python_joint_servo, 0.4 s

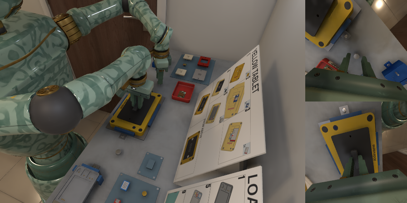R joints 113 -11 -101 78 -101 92 -29, 426 137 49, -7 4 -100, -100 5 7, 15. L joints 122 66 -115 114 124 -96 101, 459 330 38, -1 -2 -100, -44 90 -1, 34. Torso joints 237. Camera 646 -330 565, -23 68 -70, 95 31 -1
right.servo_j([1.968, -0.190, -1.765, 1.359, -1.755, 1.609, -0.500])
right.gripper.move(0.015)
left.servo_j([2.129, 1.159, -2.010, 1.995, 2.170, -1.676, 1.761])
left.gripper.move(0.034)
torso.move(0.237)

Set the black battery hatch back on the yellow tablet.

right.servo_j([1.981, -0.209, -1.788, 1.364, -1.777, 1.611, -0.477])
right.gripper.move(0.007)
left.servo_j([2.128, 1.157, -2.010, 1.994, 2.171, -1.676, 1.763])
